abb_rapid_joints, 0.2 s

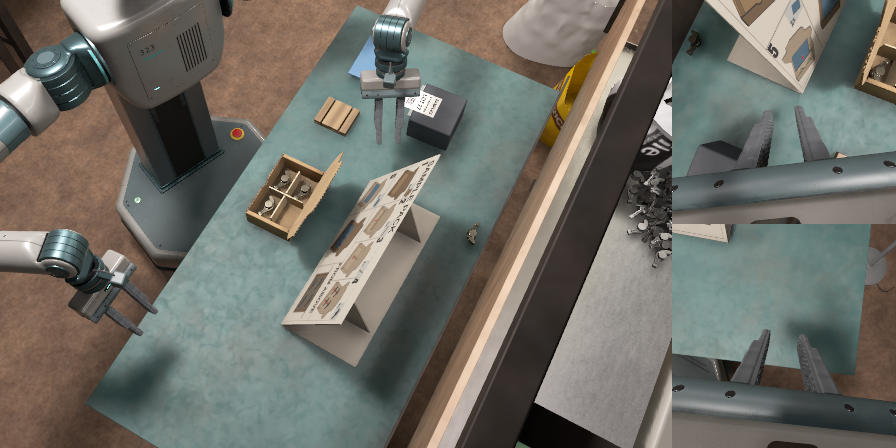R joints 103 75 -94 122 -92 75 25, 554 -387 151, 35 14 -93, 38 -93 0, 40. L joints 77 71 -69 131 -98 76 25, 526 298 119, 35 -25 -90, -58 -81 0, 32. Torso joints 612. Base. Camera 1120 -348 1539, -32 26 -91, 63 78 1
T_ROB_R: MoveAbsJ [103.2,75.5,-94.2,122.0,-92.1,75.1,25.5], vmax, fine, tool0;
T_ROB_R: g_MoveTo 40.3;
T_ROB_L: MoveAbsJ [76.8,70.7,-69.0,131.5,-98.2,76.2,24.9], vmax, fine, tool0;
T_ROB_L: g_MoveTo 32.3;
Set_torso [611.7];
Set_base [0.0,0.0,0.0];

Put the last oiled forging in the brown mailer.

T_ROB_R: MoveAbsJ [103.2,75.6,-94.2,122.0,-92.1,75.2,25.4], vmax, fine, tool0;
T_ROB_L: MoveAbsJ [76.9,70.8,-68.9,131.7,-98.0,76.3,25.0], vmax, fine, tool0;
Set_base [4.3,4.4,-1.0];
